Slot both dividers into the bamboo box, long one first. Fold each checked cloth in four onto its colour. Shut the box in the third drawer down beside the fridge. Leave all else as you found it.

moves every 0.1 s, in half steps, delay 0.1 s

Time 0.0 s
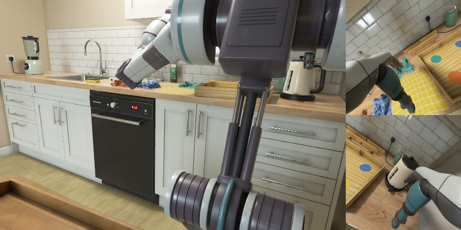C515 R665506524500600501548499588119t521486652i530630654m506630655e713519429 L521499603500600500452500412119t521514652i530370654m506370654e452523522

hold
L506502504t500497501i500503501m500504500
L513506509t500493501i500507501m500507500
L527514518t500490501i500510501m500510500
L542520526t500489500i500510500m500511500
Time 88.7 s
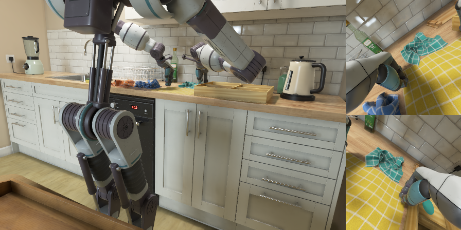C515 R550546620500600500548500588000t518554652i529563655m505561654e582509491 L497548647500600500452500412000t520449653i531438655m506441654e382438611

Rt502504499i500497499m500500499 Lt500499499i500501500m500498501
Rt502504499 Lt501497499m500501500
R500502500t502500500i500499500m500501500 Lt502487496i499509497m501504498
Rt502499500 L499502498t503477491i499515493m501508496
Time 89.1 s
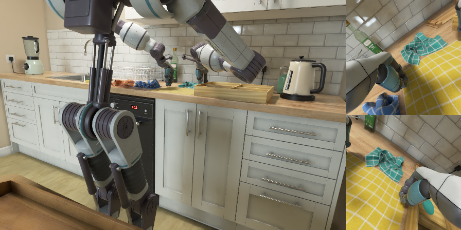C515 R550546620500600500548500588000t519554652i530565655m505564654e582509491 L497548647500600500452500412000t520449653i531435655m506435655e382438611

L499504498t502484494i499510495m501505497
Ri500499499 Lt502493497i499504498m500502499
Rt501501499m500499500 Lt501500500i499500500m500499500
Ri500499499
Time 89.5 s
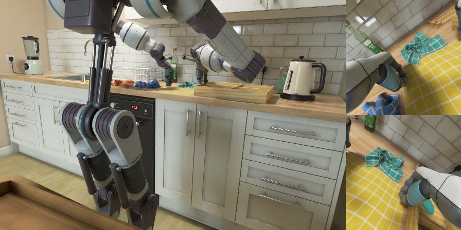C515 R550546620500600500548500588000t519552652i530565655m506565654e582509491 L497548647500600500452500412000t520446652i531435654m506437654e382438611

Lt500500499i500501500
Rt501498500i500502500m500502500 Lt500503500i500498500m500497501
Rt501484502i501514502m500513501 L501500502t500516502i501486502m500491501
Rt501472502i501526503m499527502 Lt500528502i502472502m500477502
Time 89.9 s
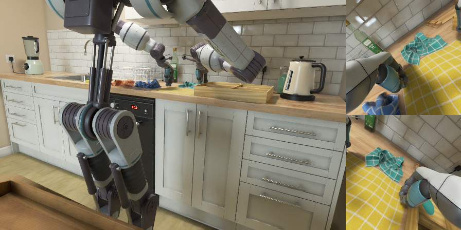C515 R550546620500600500548500588000t519551652i531566655m506565654e582509491 L497548647500600500452500412000t520450652i531433655m506434654e382438611

Rt501469501i500531500m500529501 Lt501531501i499471501m500474501
Rt501478500m501519499 Li498483498m500482499
Rt500489499i499510498m501510498 Li498491498m500487499
Rt500497499 Lt500503499
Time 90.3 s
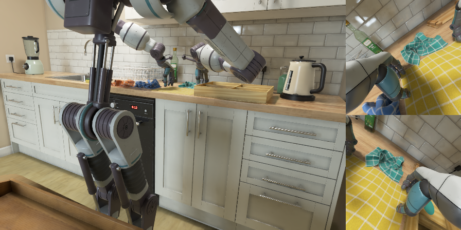C515 R550546620500600500548500588058t521519654i531598655m506595655e582509491 L497548647500600500452500412055t521481654i531404655m506408655e382438611

Li500498500m500495500
Rt501501500i499499500
Lt501500500i499501500
R501500502
L501500502
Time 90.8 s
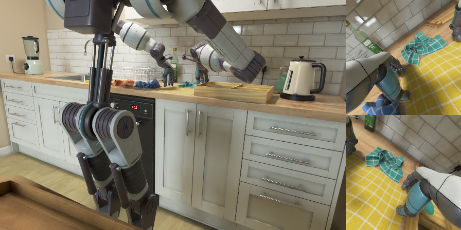C515 R550546620500600500548500588060t521518653i530598655m506598654e582509491 L497548647500600500452500412061t521483653i530402655m506402655e382438611

R502500504 L502500504
R502500504 L502500504
R502500504 L502500504
R502498504 L502498504
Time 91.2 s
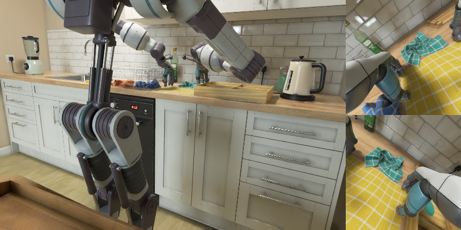C515 R550546621500600500548500588060t521518653i530598655m506598654e581509491 L497548648500600500452500412061t522483653i530402655m506402655e383438611

R502498504 L504498503
R502498504
L501500502
R501500502
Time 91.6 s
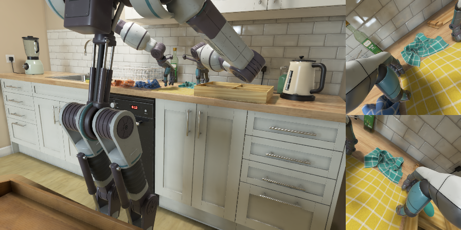C515 R550546622500600500548500588060t521518653i530598655m506598654e581508492 L498548649500600500452500412061t522483653i530402655m506402655e383438611

Re504494503 L501500502
hold
hold
hold
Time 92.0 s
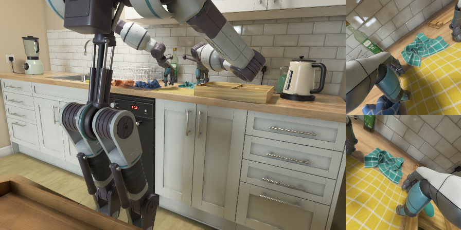C515 R551546622500600500548500588060t521518653i530598655m506598654e582508492 L498548649500600500452500412061t522483653i530402655m506402655e383438612

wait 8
L500502500
R500504500 L501504502
R500508500 L503508501
R498510501 L503510501
R498512501 L503512501
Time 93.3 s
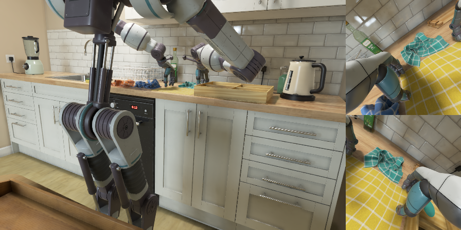C515 R550547622500600500548500588060t521518653i530598655m506598654e582508492 L498549649500600500452500412061t522483653i530402655m506402655e384439612

R497514499 L504512500
R497514499 L504512500
R497512499 L503510501
L502510499
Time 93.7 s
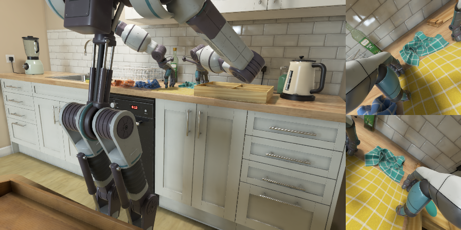C515 R550549622500600501548500588060t521518653i529598655m506598654e581509491 L499551649500600500452500412061t521483653i529402655m506402655e385440612

R500512500 L500512500
hold
hold
Rt500501500i501498499m500499500 Lt501498501i501502500m500502500
Rt500505500i501495500m500495500 Lt501495501i501506500m500506500
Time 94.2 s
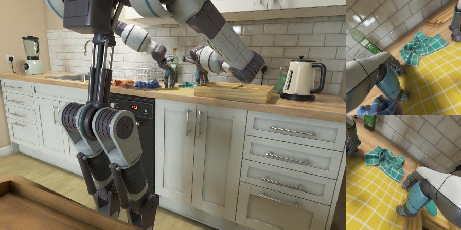C515 R550549622500600501548499588060t521518653i529599655m506598654e581509491 L499551649500600500452500412060t521482653i529402655m506402655e385441612

Rt500508500i500491500m500492500 Lt501491501i500509500m500509500
Rt500511500i500489500m500489500 Lt501489500i500511500m500506500
Rt500504500i500497500m500499500 Lt501498500i500506500m500505500
Rt501515497i500491498m500497499 L500512504t501498500m500501500
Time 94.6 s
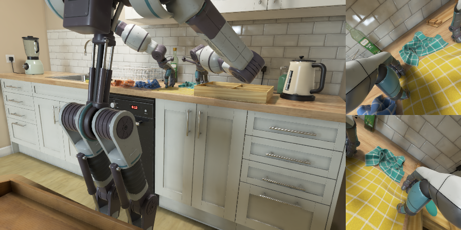C515 R550549622500600501548499588044t521526653i530590654m506589654e581509491 L499551649500600499452499412046t520477654i530412655m506410655e385440612

Rt502525494i500484497m500493498 Lt502488498i500507498m500505499
Rt502526493i500483496m500491498 Lt503477496i500514497m500508498
Rt502518495i500487497m500492498 Lt504470492i500518495m500510497
Rt501506499i500494499m500495500 Lt503477494i500514497m500509498
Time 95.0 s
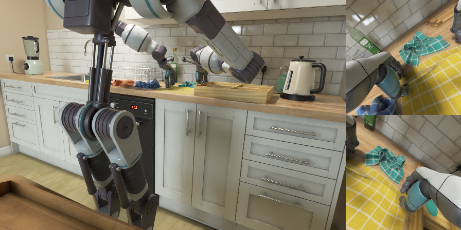C515 R550550622500600501548500588008t523550647i530575651m506582652e581510491 L499551649500600499452499412023t522463651i530422653m506417653e386440612

Rt499496503i500500502m500498502 Lt500492498i500506499
Rt499491504i500504502 Lt499504503i500499502m500501502
Rt499491504i500504503 Lt499506503i500498502
Rt499493503m500500501 Lt499507503m500500502
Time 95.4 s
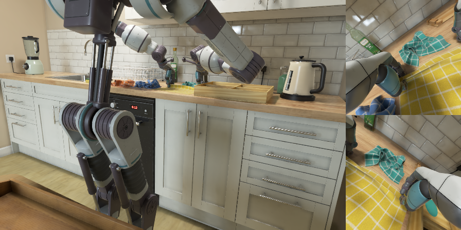C515 R550550622500600500548500588007t523548649i530573652m506578652e581509491 L499552649500600500452500412006t523453650i530429652m506424653e385441612

Rt499494503i500503502 Li500498502m500501501
Rt499495502m500500501 Lt499505502
Li500498501m500501500
Rt499495502m500499501 Lm500501500
R500508500t499494502 Lt500500501i500501500m500502500
R500502500499500498500i500503501 Lt501492498i500506498m500505499
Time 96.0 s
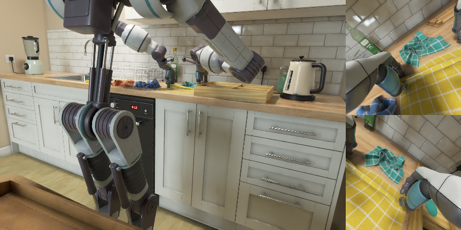C515 R550549622500600500548500588011t522545652i530575653m506577654e581509492 L499551649500600500452500412010t522457652i530428653m506425654e385441612

R500496500501500497500 L498508501t502482494i500513496m500508497
R500492500i500501501 L499506503t502479492i499514495m500509497
R503488501502500499500t500497500m500501500 L499504503t502482493i499513495
Rt500495500i500504500m500504500 Lt502482493
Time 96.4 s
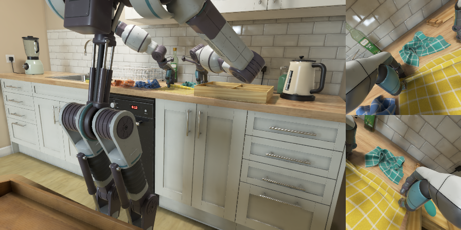C515 R550548622501600501548499588017t521540653i530577655m506577654e581509491 L499551649500600500452500412000t522452650i529432653m506433651e385441612

Rt500492500i500507500m500507500 Lt503481493i500514495m500503499
Rt500492500i500508500m500508500 Lm500504499
Lt503481493i500515495
Lt503480493i500516494m501504499
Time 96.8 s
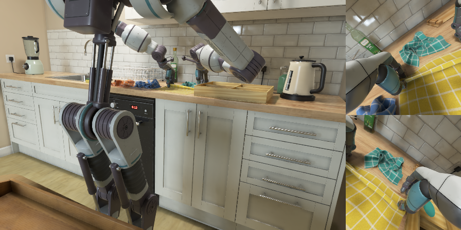C515 R550547622501600501548498588032t521532653i530584655m506584654e581509491 L499551649500600500452500412000t521451651i530432653m506434652e385441612

Lt503479492m501504499
R500506500 Li499516494m501505499
Lt503478492m500505498
R498504501 Li498517493
Lt503477491i499517493m500505497
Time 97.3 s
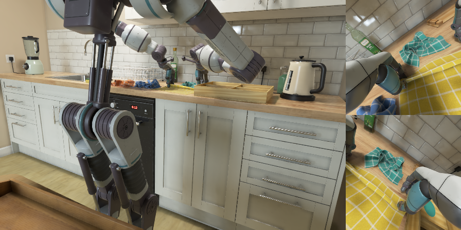C515 R550548622501600501548498588035t521531653i530585655m506586654e581509491 L499551649500600500452500412000t522452651i530433654m506435653e385441612

Li499518493m500506498
hold
Lt503477491
Rt500499500i500501500 Lt504476490i501519492m501506497
R500502500t500496500i500504500m500504500 Lt504475490
R499502498t500492500i500507500m500507500
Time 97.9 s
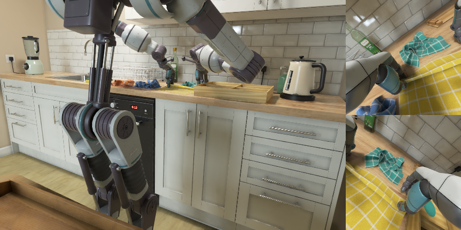C515 R550548622501600501548498588035t521530653i530586655m506586654e581509491 L499551649500600500452500412000t522452652i530433654m506436653e385441612

R498502496t500490500i500510500m500510500
R496500493t500491500i500509500m500509500
R494500492
R494500492
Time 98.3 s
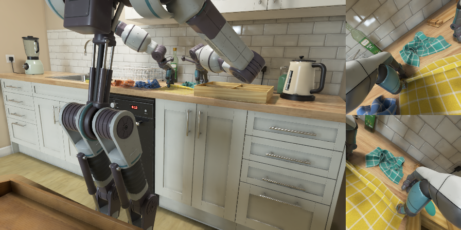C515 R549548621501600501548498588055t521521653i530596655m506596654e581509491 L499551649500600500452500412000t522452652i532434654m506437653e385441612

R494500492
R494500492
R494500492
R495500491
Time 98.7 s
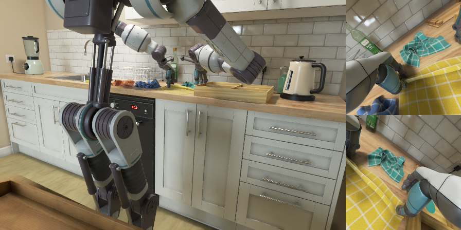C515 R548547619501600501548498588059t521519653i530598655m506599654e581510489 L499551649500600500452500412000t522452652i532434654m506437653e385441612

R496502493
R496502493
R495502494t500499500e505496497
R495500496
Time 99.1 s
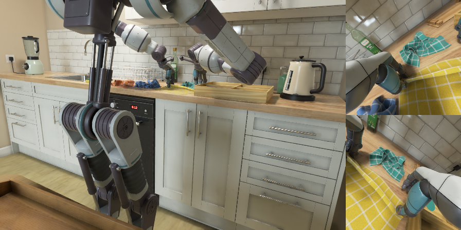C515 R546547617501600501548498588059t521519653i530598655m506599654e582510488 L499551649500600500452500412000t522452652i532434654m506437653e385441612

R499500498
hold
hold
hold
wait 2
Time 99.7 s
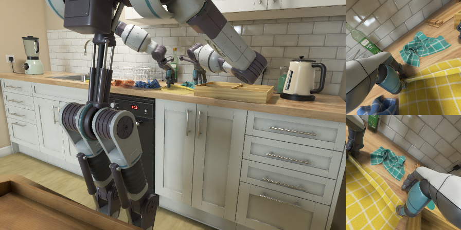C515 R546547616501600501548498588060t521518653i530598655m506599654e582510488 L499551649500600500452500412000t522452652i532434654m506437653e385441612

R501500502
hold
R501500502
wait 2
R500496500500502500500
R500488500500506500500
R498478501500510500500
R497472499500512500500
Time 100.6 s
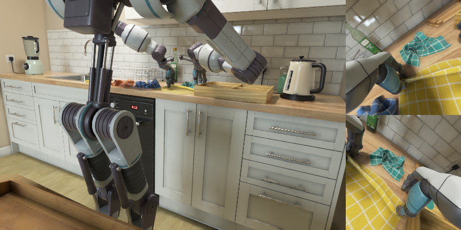C515 R546546616501600501550498587060t521518653i530598655m506599654e582510489 L499551649500600500452500412000t522452652i532434654m506437653e385441612

R491476491500512500500
R486486482500508500500
R483496475
R481500472
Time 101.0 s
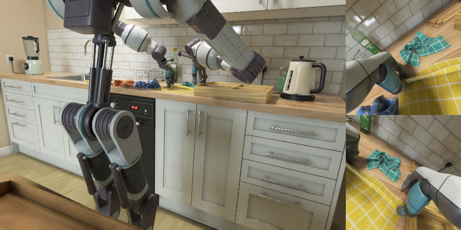C515 R544541614501600502556498583060t521518653i530598655m506599654e581510490 L499551649500600500452500412000t522452652i532434654m506437653e385441612

R480504470
R481504472e504502487
R486504480
R492502488
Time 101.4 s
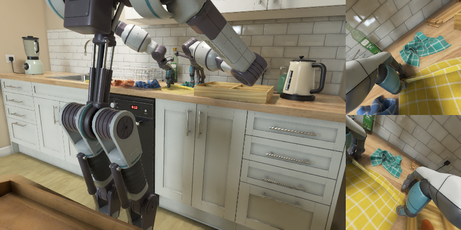C515 R540541608501600502557498582060t521518653i530598655m506599654e582511486 L499551649500600500452500412000t522452652i532434654m506437653e385441612

R495502496498500501500
hold
hold
hold
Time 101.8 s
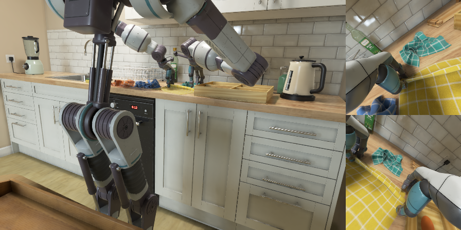C515 R539541606501600502557498582060t521518653i530598655m506599654e582511486 L499551649500600500452500412000t522452652i532434654m506437653e385441612

R500506500
R503512501
R503520501
R503526501
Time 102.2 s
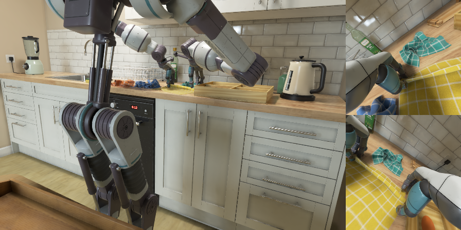C515 R539542606501600501557498582060t521518653i530598655m506599654e582512485 L499551649500600500452500412000t522452652i532434654m506437653e385441612

R503530501
R503528501
R503522501
R501516502
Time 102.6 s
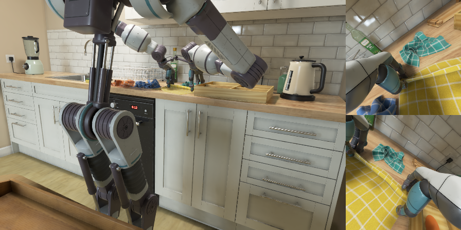C515 R539548606501600501557498582060t521518653i530598655m506599654e581514484 L499551649500600500452500412000t522452652i532434654m506437653e385441612

R501512502
R500510500
R500510500
Rt501500501
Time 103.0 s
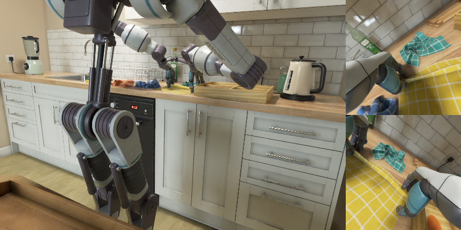C515 R539549606501600501557499582060t521518653i530598655m506599654e581514483 L499551649500600500452500412000t522452652i532434654m506437653e385441612

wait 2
Rt501503500i500497500m500497500
Rt501505500i500495500m500495500
Ri500495500
Ri500495500m500495500
